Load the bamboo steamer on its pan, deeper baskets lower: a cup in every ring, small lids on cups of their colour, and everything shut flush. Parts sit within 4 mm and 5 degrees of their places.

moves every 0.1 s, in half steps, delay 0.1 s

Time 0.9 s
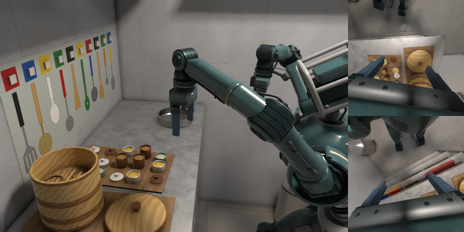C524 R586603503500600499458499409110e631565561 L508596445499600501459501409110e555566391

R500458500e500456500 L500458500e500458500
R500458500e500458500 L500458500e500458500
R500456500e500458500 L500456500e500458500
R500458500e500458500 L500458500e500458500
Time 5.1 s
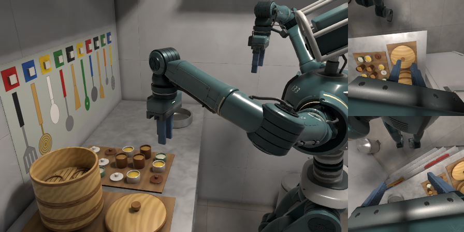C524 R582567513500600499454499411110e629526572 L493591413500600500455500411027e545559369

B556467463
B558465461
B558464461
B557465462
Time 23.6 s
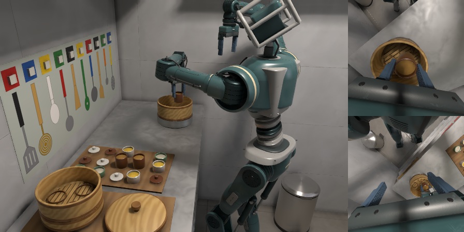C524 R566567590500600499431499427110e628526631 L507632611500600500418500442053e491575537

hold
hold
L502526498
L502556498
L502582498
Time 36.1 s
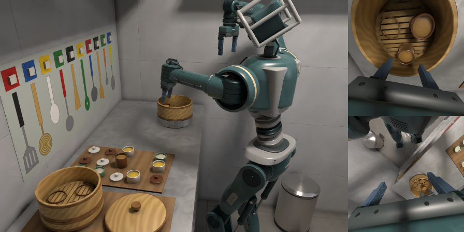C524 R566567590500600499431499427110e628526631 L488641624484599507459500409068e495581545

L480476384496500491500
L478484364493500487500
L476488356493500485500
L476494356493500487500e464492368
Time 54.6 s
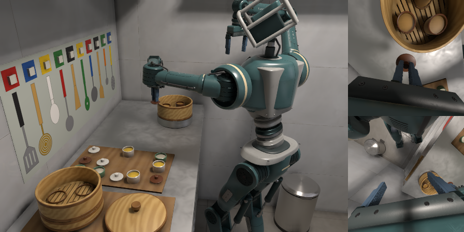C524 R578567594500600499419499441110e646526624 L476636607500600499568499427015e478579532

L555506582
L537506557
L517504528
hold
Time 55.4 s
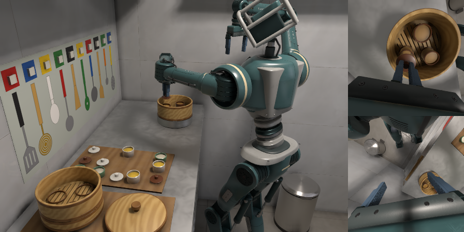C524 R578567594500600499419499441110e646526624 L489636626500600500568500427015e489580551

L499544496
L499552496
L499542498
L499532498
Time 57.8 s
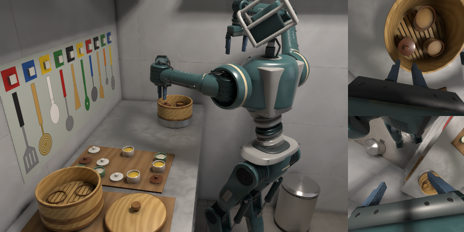C524 R578567594500600499419499441110e646526624 L481638616499600500566500425031e482581541

L419510396497518503500e465498404
L419516396495520504500e474496409
L420516398495520504500
L420518398497518503500
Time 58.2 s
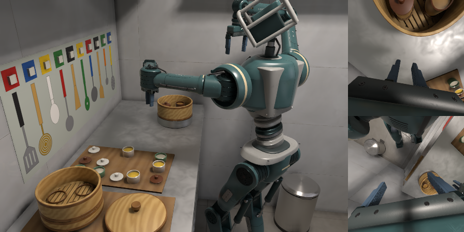C524 R578567594500600499419499441110e646526624 L466640597497600498557500418031e475580521

L419520396497518503500
L417522397497518503500
L418522399498520505500
L420522398498520505500
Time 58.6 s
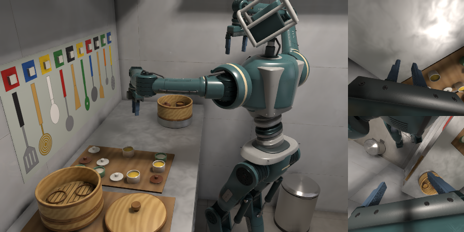C524 R578567594500600499419499441110e646526624 L447644573493600497544500410031e473582503

L420522398498520505500
L418522399498518505500
L418522399498518505500
L420522398498520505500
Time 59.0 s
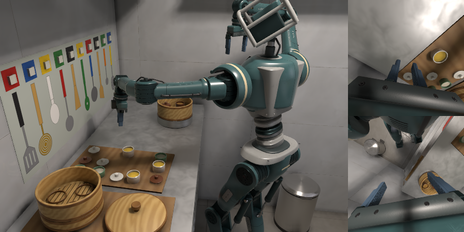C524 R578567594500600499419499441110e646526624 L432648554490599497532500405031e474584489

L420522398498520505500
L420522398498520505500
L421520402500518504500
L425520405500514504500
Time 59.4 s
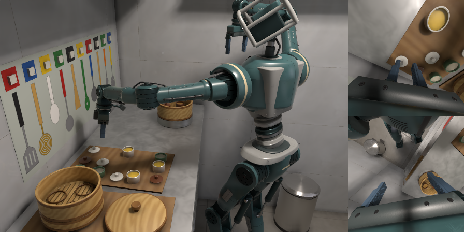C524 R578567594500600499419499441110e646526624 L413654530485599497517500402031e476586482

L437516419500510504500e495502508
L454512443
L473504468
L489502487
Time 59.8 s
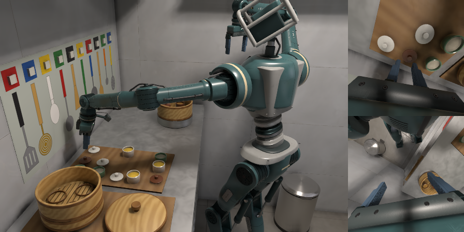C524 R578567594500600499419499441110e646526624 L400657513483599499510500401031e476587482

hold
hold
hold
hold
L501528497
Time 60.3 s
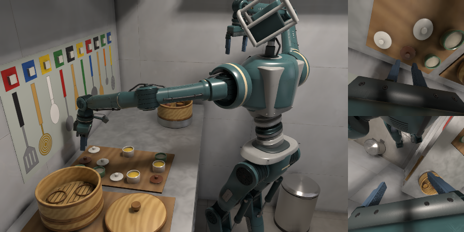C524 R578567594500600499419499441110e646526624 L398657512483598498510500400031e475587483

L500556496
L500566496
L500556500500500500479
L503534501
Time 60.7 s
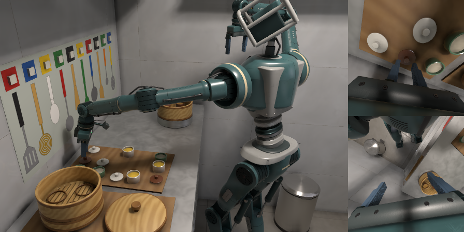C524 R578567594500600499419499441110e646526624 L398666511483598498510500401031e475591486

L501514502
hold
hold
hold
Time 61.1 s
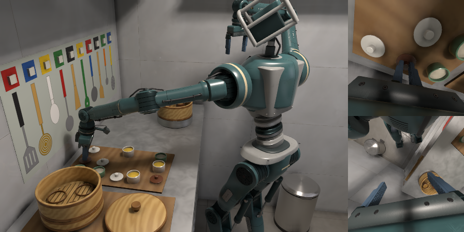C524 R578567594500600499419499441110e646526624 L398671511483598498510500400015e475593487

L500500500500500500495
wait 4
L503480503
L511460511
L530444533
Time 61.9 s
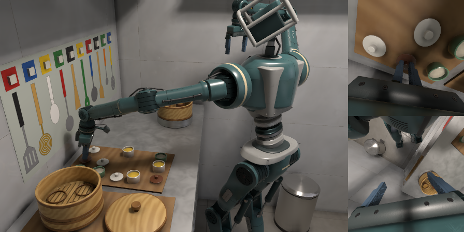C524 R578567594500600499419499441110e646526624 L399668512482598498510500400015e475592487

L553442559
L570444580
L580450589
L584456594
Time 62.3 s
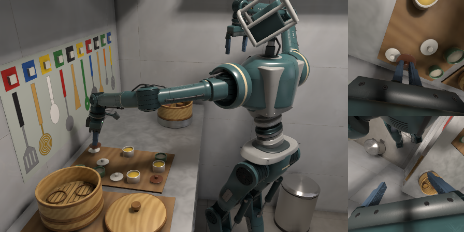C524 R578567594500600499419499441110e646526624 L410657525482598498510500400015e477586479

L586460595
L587464597
Re500502500 L587466597e490486534
L587470597e489486543
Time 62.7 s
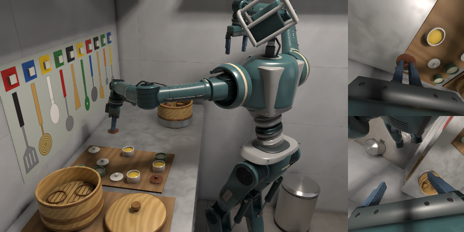C524 R578567594500600499419499441110e646526624 L428648544482598498510500400015e476584480

L587470597e489486549
L587474597
L587474597
L588478599
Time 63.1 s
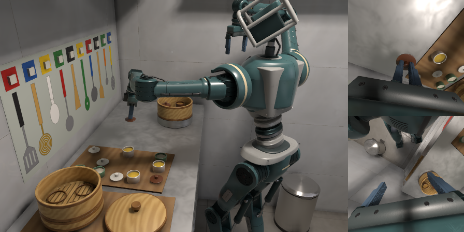C524 R578567594500600499419499441110e646526624 L447642565483598498510500400015e474582491

L588478599
L587480597e502488589
L588482599e509484595
L588484599
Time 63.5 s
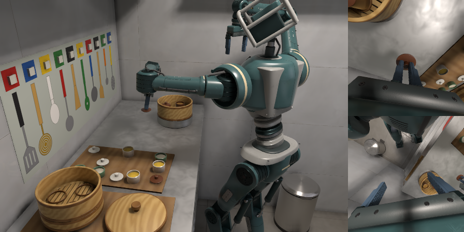C524 R578568594500600499419499441110e646526624 L465638585483598498510500400015e473580509

L588486599
L588490599
L588492599
L588496599
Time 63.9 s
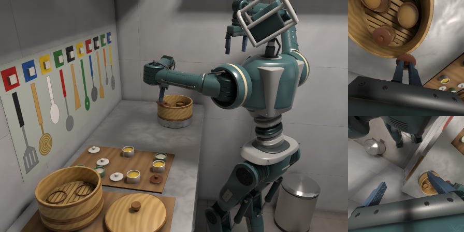C524 R578567594500600499419499441110e646526624 L481635603483599498510499400015e478578531

L588498599
L586502595
L580504589503500501500
L561506569
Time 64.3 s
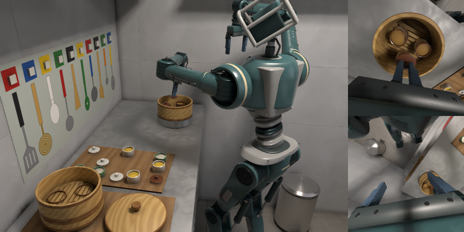C524 R578567594500600499419499441110e646526624 L502635626483599497510499401015e490578552

L541504546
L519502523
hold
hold
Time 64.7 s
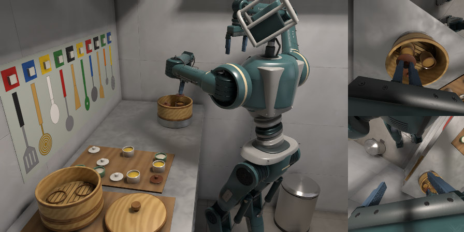C524 R578567594500600499419499441110e646526624 L510636635483598498510500401015e500579563

hold
hold
L499524498
L500546496
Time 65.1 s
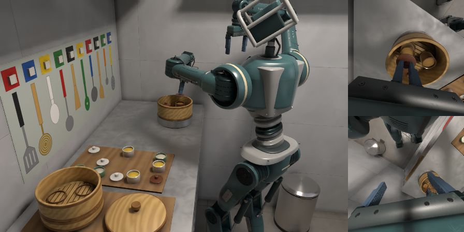C524 R578567594500600499419499441110e646526624 L510636635483598499510500401015e500579563

L500554496
L499542498
L500532500
L500524500
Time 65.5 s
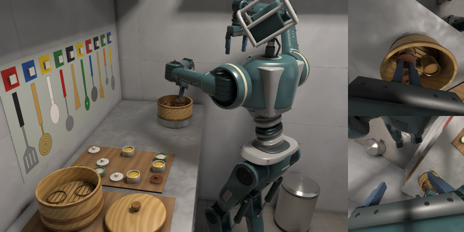C524 R578567594500600499419499441110e646526624 L509646634483598498510500401015e500584562

L500514500
hold
hold
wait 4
L500504500500500500510
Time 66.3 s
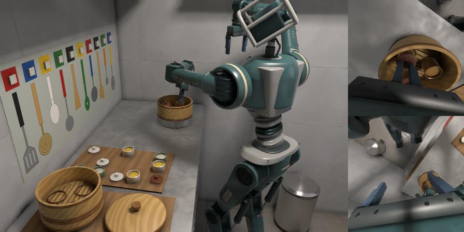C524 R578567594500600499419499441110e646526624 L509648634483598498510500401015e500586563

hold
hold
hold
L502486499
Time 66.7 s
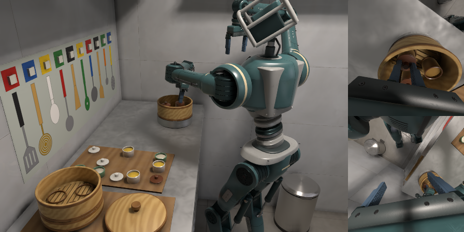C524 R578567594500600499419499441110e646526624 L509649634483598498510500401025e500586563

L500464500
L498450494500500500506
L497452482
L495460455500500496500
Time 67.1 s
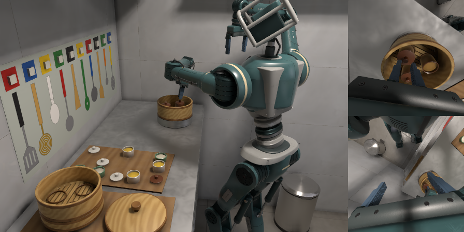C524 R578567594500600499419499441110e646526624 L509641633482598498510500400030e500583562

L490462418500500494500
L484470386500500489500
L483480367499500487500e420486383
L483500363499500487500
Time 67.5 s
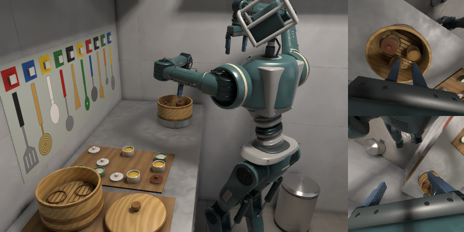C524 R578567594500600499419499441110e646526624 L507634615488599499510501400031e488579549

L485518362499500487500
L486538368499500487500
L487556378499500487500
L490562401500500489500
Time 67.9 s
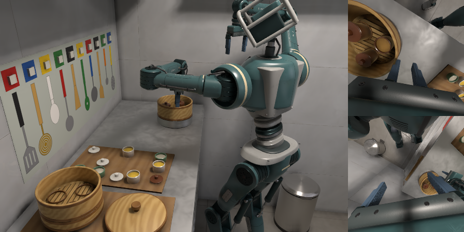C524 R578567594500600499419499441110e646526624 L504639587496600500510501400031e475580522

L493552432
L496534463
L499516485
hold
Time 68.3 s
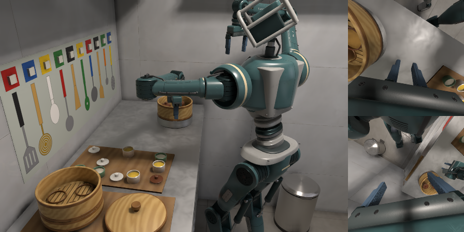C524 R578567594500600499419499441110e646526624 L502649575500600501510501400031e473585506

hold
hold
B500500505
B500500519
B499500538
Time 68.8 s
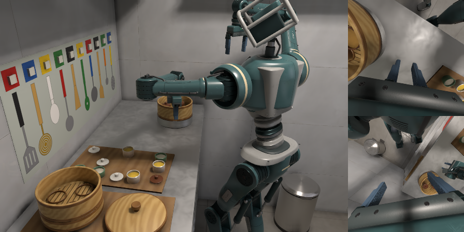C524 R577567594500600499420499440110e646526624 L502649574499600500511500401031e473586506

B499499551
B499499553
B499499544
B499500527
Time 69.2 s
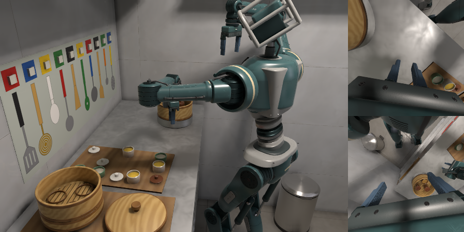C524 R569567589500600499429499429110e633526629 L497649559499600500524500403031e477586489

hold
hold
hold
hold
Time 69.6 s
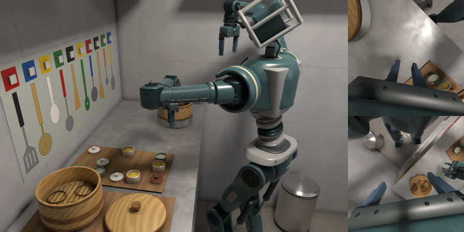C524 R567567588500600499431499427110e628526630 L496649556499600500527500404031e479586483

hold
L495502476
L492506449
L485510413500502500500
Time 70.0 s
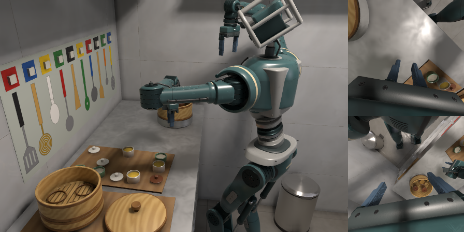C524 R567568589500600499431499427110e629526630 L495649553499600500527500404031e479586481

L480512388
L477514372500502500500
L477514368500502498500
L477514368
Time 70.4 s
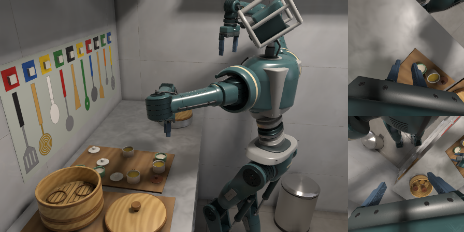C524 R567567588500600499431499427110e629526630 L492651533499600501526501403031e487586458

L477514368498502500500
L479516368498504500500
L477514368e603490413
L475514372e603494429
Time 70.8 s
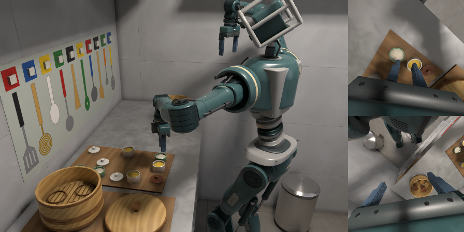C524 R567567588500600499431499427110e629526630 L486655502500600500524500403031e507584434

L477512382500502500500
L484510407
L490506437
L494504471
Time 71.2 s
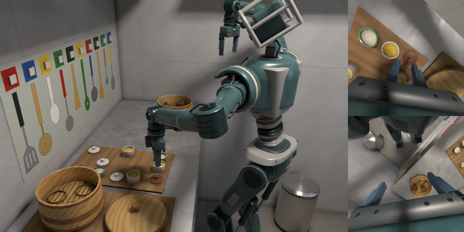C524 R567567588500600499431499427110e629526630 L482657479500600501523501403031e526582422

hold
L500500500
hold
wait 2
L498530498
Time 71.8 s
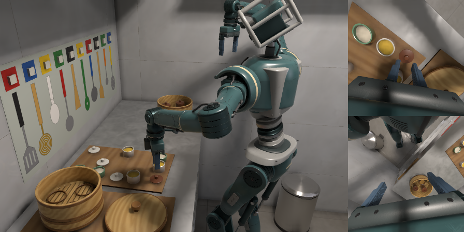C524 R567567588500600499431499427110e629526630 L482657477500600500523500403031e528581421

L497560496498500498500
L497570496
L500560498500500500479e476508511
L500536500
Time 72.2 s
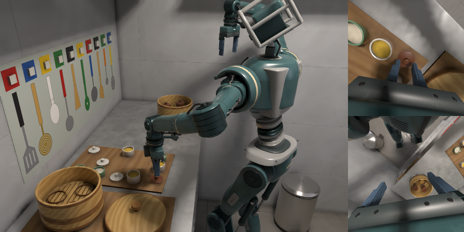C524 R567567588500600499431499427110e629526630 L481665477501600499523499403031e524581423

L500514500
hold
hold
hold
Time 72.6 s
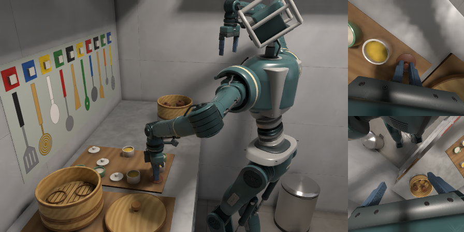C524 R567567588500600499431499427110e629526630 L481672477500600500523500403015e522582424

L502502500500500500494
L502502500500500500504
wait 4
L500476500
L500450502
L503432514
L506430531
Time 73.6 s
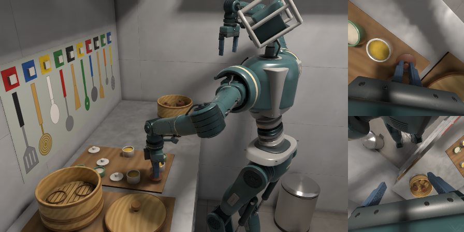C524 R567567588500600499431499427110e629526630 L481667477500600500523500403015e524581423

L511438567e470512514
L518448603e439516534
L522456624e408514552
L525464632
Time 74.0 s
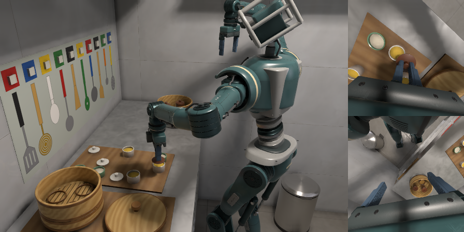C524 R567567588500600499431499427110e629526630 L484654490500600500523500403015e519583426

L524466636
L526470636
L524472636
L526474636
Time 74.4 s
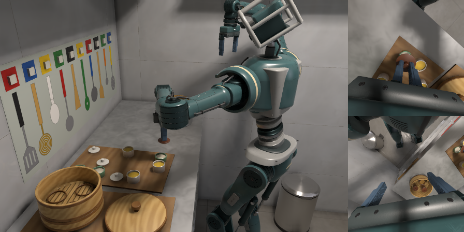C524 R567567588500600499431499427110e629526630 L489646518500600499523499403015e497584444

L524476638e427494638
L524478638e442490645
L524478638e461490648
L526480637e477488645
